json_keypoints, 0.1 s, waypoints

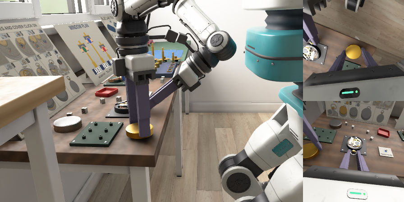R 433 61 19, 79 -5 -62, -7 -100 0, 24. L 434 225 26, 0 0 -100, -44 90 0, 63. Base. Camera 337 804 272, 11 -95 -31, -99 -9 -6
{"right": {"points": [338.3, 67.3, 93.0, 434.1, 82.8, 19.0, 431.1, 38.8, 19.0]}, "left": {"points": [433.9, 224.7, 146.1, 415.7, 262.0, 26.2, 451.8, 187.9, 26.0]}, "base": [0.0, 0.0, 0.000]}

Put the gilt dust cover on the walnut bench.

{"right": {"points": [339.0, 66.4, 93.0, 434.4, 76.7, 19.1, 432.1, 43.1, 19.0]}, "left": {"points": [433.3, 223.9, 139.9, 412.8, 266.2, 20.0, 453.9, 182.2, 19.8]}}
